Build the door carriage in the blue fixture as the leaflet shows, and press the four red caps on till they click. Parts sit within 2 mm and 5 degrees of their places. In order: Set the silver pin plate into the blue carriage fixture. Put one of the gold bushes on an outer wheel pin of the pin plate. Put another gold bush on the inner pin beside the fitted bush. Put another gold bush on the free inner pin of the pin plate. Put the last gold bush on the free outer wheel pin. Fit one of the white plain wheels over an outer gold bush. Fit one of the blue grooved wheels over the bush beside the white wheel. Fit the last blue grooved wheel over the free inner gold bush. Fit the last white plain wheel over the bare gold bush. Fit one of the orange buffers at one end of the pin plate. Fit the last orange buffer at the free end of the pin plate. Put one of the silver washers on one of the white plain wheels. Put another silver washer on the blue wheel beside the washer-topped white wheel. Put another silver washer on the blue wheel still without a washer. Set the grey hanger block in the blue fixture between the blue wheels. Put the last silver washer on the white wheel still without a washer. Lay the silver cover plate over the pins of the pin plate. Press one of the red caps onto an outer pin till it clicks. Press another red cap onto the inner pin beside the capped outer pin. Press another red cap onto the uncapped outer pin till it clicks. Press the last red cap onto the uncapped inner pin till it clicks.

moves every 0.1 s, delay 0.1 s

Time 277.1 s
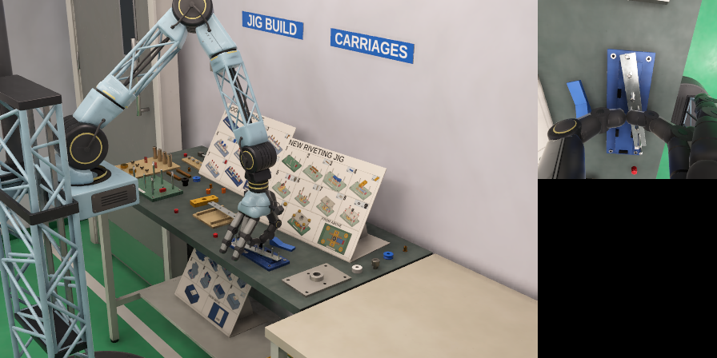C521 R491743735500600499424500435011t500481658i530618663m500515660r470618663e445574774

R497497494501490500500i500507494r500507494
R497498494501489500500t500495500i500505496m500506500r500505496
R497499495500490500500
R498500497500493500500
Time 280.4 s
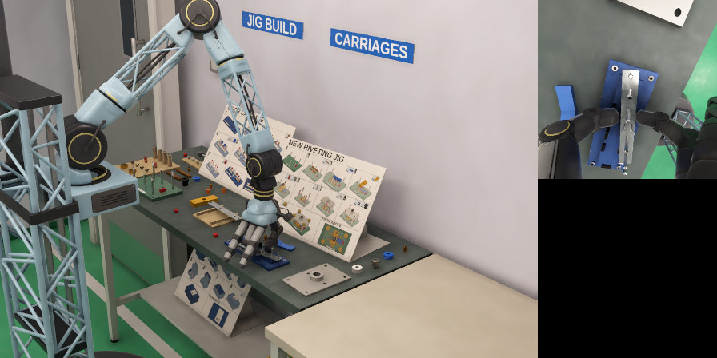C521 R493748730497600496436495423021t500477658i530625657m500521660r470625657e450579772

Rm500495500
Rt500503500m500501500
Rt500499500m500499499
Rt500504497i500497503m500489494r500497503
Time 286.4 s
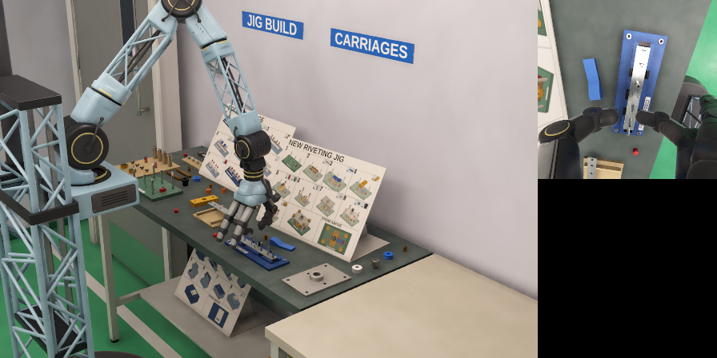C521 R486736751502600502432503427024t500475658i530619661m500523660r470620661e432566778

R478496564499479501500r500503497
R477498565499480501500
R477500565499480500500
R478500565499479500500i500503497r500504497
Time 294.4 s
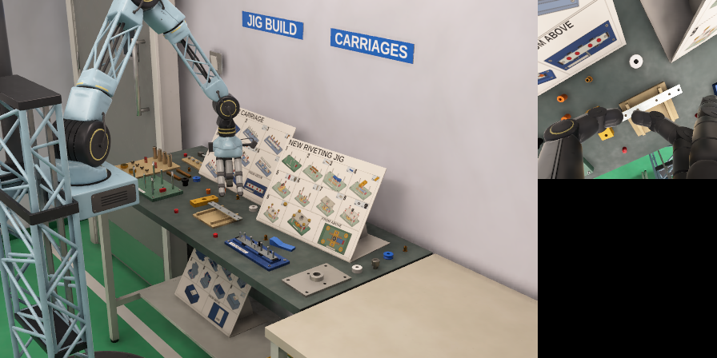C521 R465730826503600495515494401015t500480658i530620661m500518660r470624658e398568811

R512522544500478495500
R511523540501480495500t500499500i500503497
R509525528502485496500
R506524517502491497500i500503497
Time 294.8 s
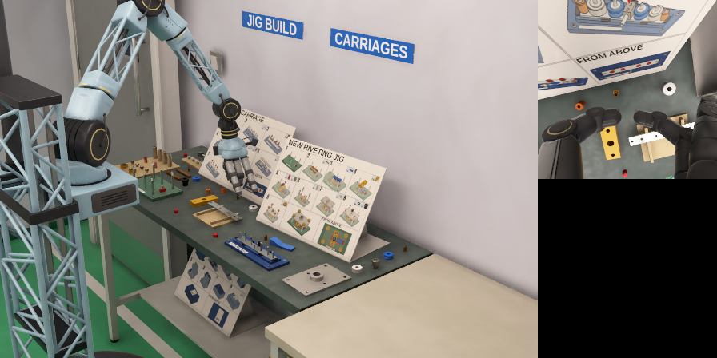C521 R470741844511599497545492411018t500479658i530619662m500519660r470625657e402577820

R503520507i500506495
R500513502
R500506499i500505496
Ri500503497
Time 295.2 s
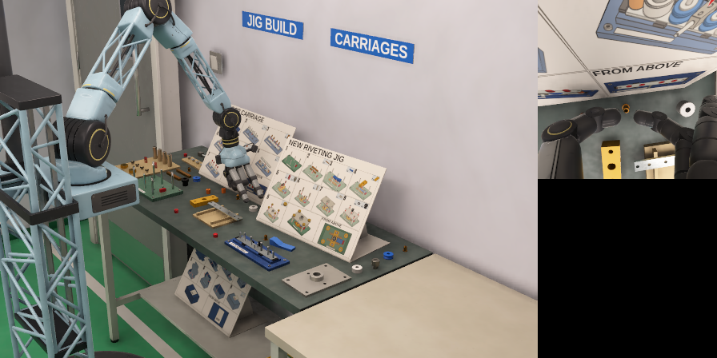C521 R471747846513599499547493412018t500478658i530623659m500520660r470625657e405581822

hold
hold
R499506500
R499511500
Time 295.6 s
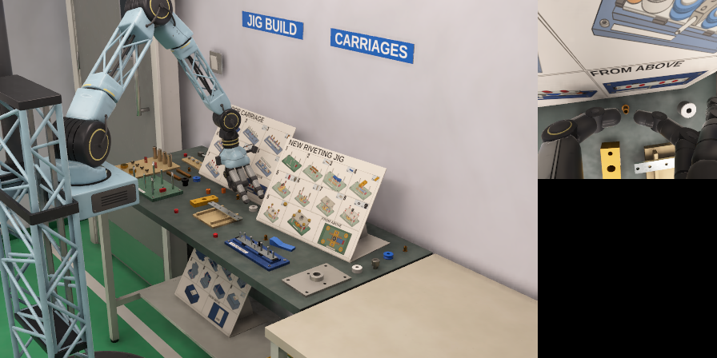C521 R471748846513599499547493412018t500478658i530625657m500520660r470625657e405581822

R499514500
R499512500
R500509500
R500506501
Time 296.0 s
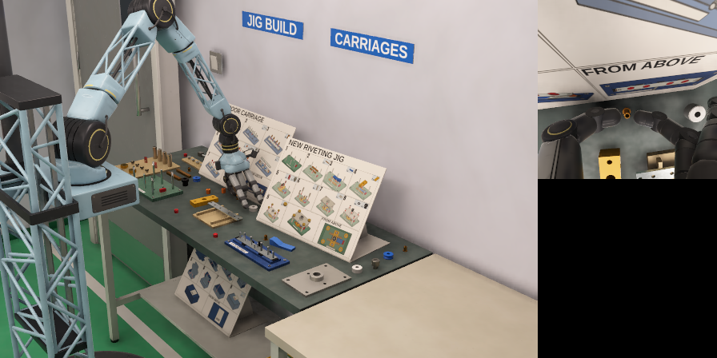C521 R471753846513599499547493412018t500478658i530625657m500520660r470625657e408584824

R500503500
hold
hold
R500500500t500503501m500497500
R500499500t500504501m500495500
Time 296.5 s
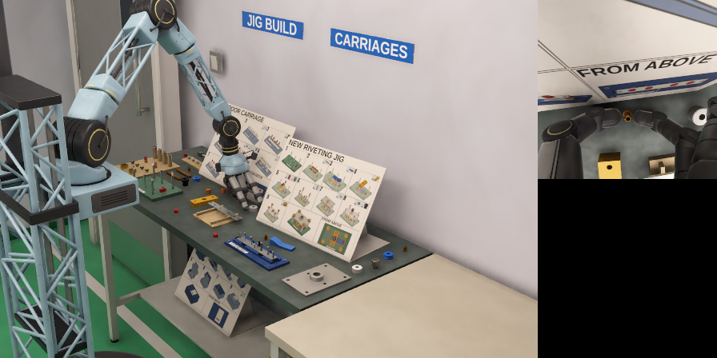C521 R471753846513599499547493412017t500479657i530625657m500519660r470625657e408584824

Rt500504500m500495500
Rt500504500m500495500
Rt500504500m500495500
Rm500495500
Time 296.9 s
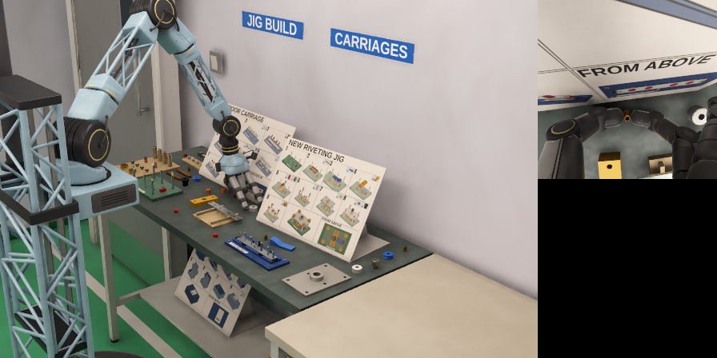C521 R471753846513599499547493412007t500483658i530625657m500514660r470625657e408584824

Rt500500499i500499501m500498499r500499501
Rt500501497i500495505m500495496r500495504
Rt500504496i500493506m500492494r500493506
Rt500504497i500493506r500493506
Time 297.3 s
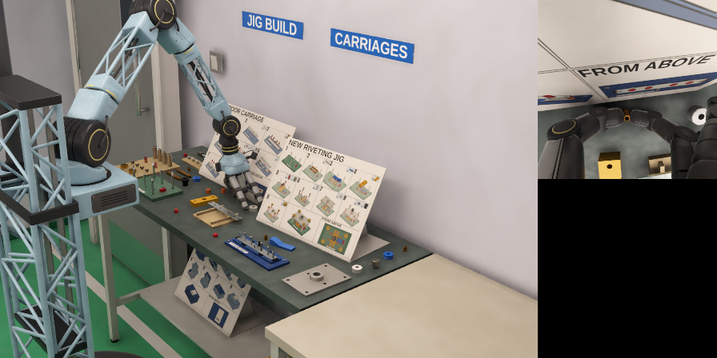C521 R471753846513599499547493412006t500483657i530621660m500512659r470621660e408584824

Rt500505498i500492506r500492506
Ri500492506m500492497r500492506
R500498499i500492506r500492506
R500491499i500492505m500492496r500492505
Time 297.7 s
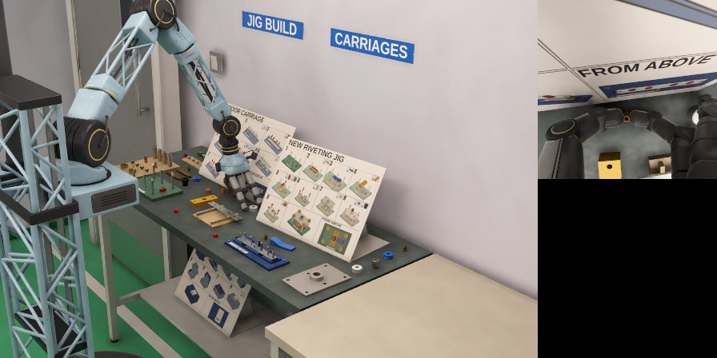C521 R471753846513599499547493412006t500483657i530613667m500512660r470613666e408584824

R500484500i500493505r500492505
R500482500i500495503r500494504
R500485500i500496502r500493504
R500491500i500499500r500495502
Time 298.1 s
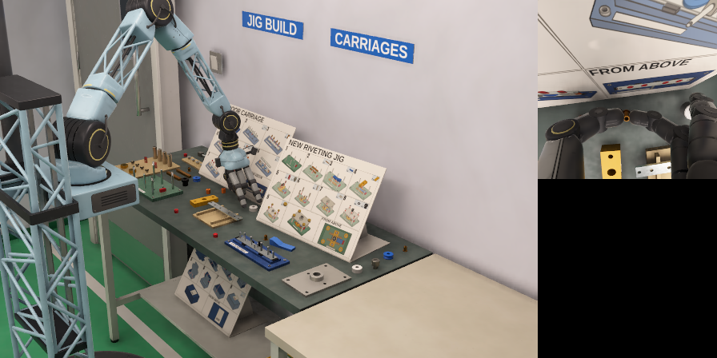C521 R471747846513599499547493412006t500483658i530604673m500512660r470603673e404580822

Ri500498501r500498501
Ri500496502r500497501
Rr500496502
R500499499
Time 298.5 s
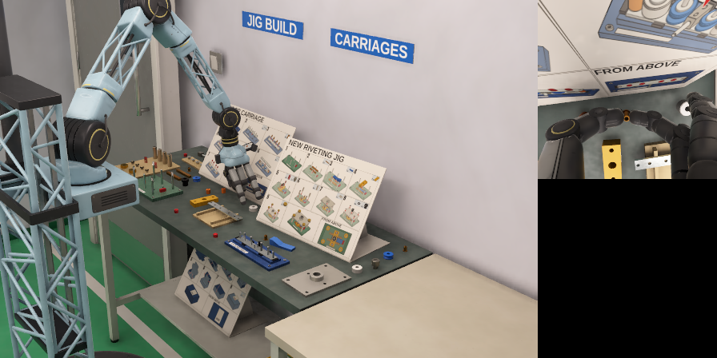C521 R471746846513599499547493412006t500483658i530601674m500512660r470599674e404580821

R499494496500502500500i500497501r500497501
R497488490500505500500
R496485473500513499500i500497501r500498500
R497485457499522499500i500497501r500499500
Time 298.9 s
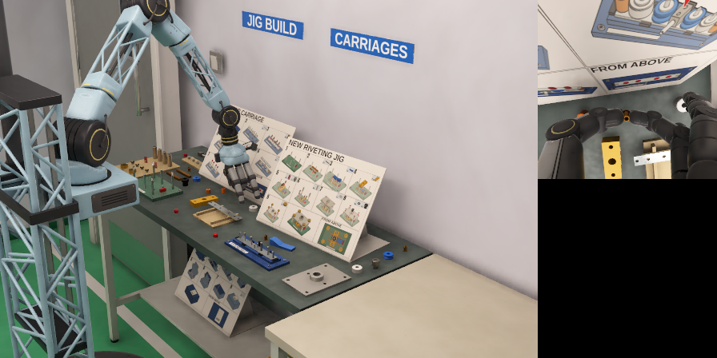C521 R470742841513599498539493408006t500483658i530597675m500512660r470595676e401576819

R503487442499526500500
R510490435500525500500
R516492431500524500500
R518493431500523500500
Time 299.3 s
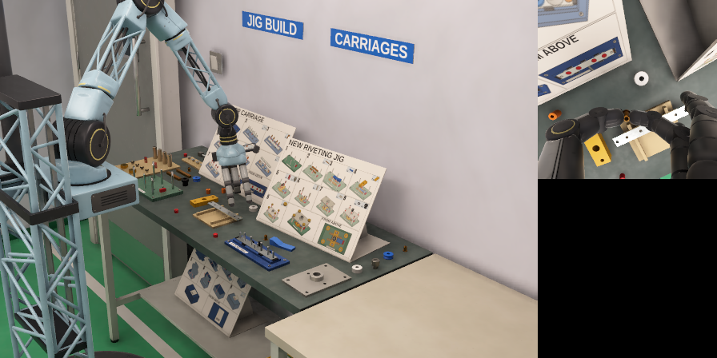C521 R473737815512599493503493400006t500483658i530595676m500512660r470594676e403570812

R518494433500522501500
R519495432500521501500
R519495432499521501500
R520496432499521500500
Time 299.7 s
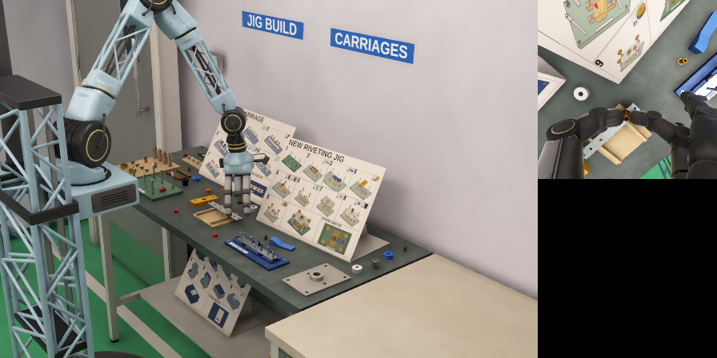C521 R481734786509599491472493404006t500483658i530595676m500512660r470594676e413568802

R520497432500521500500
R520498431500521500500
R520499432500521500500
R521500434500520499500
